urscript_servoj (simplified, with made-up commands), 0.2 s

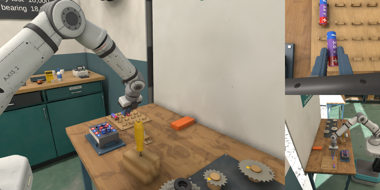R joints -26 45 89 46 45 -112, 587 378 77, -7 53 -85, 97 23 7, 17. Torso joints 494. Camera 319 -433 446, 39 87 -31, 91 -42 -3
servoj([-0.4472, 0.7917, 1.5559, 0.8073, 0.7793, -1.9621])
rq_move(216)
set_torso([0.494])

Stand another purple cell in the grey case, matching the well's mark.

servoj([-0.5625, 0.6452, 1.7186, 0.4210, 0.5194, -1.7079])
rq_move(255)
